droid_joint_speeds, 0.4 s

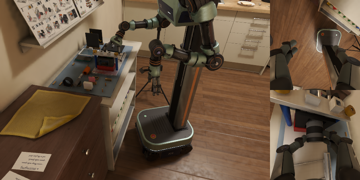R joints -22 19 114 45 -53 15, 433 -204 98, 56 45 -69, 82 -39 42, 40, tips 0 -30 145, 12 27 146, -12 29 146. L joints -28 8 139 7 -110 96, 251 251 127, 0 0 -100, 0 -100 0, 100, tips 0 60 146, 12 -58 147, -12 -58 147. Torso joints 805. Base. Camera 568 1042 789, -20 -75 -63, -97 24 2

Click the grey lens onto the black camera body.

[0.03, -0.10, 0.01, -0.13, -0.08, 0.00, 0.80, 0.000, 0.000, 0.000, 0.000, 0.000, 0.000, 0.000, 0.000, 0.000, 0.00, 0.01, 0.00, 0.01, 0.00, 0.01, 0.20, 0.000, 0.000, 0.000, 0.000, 0.000, 0.000, 0.000, 0.000, 0.000, 0.000, 0.000, 0.000, 0.000]
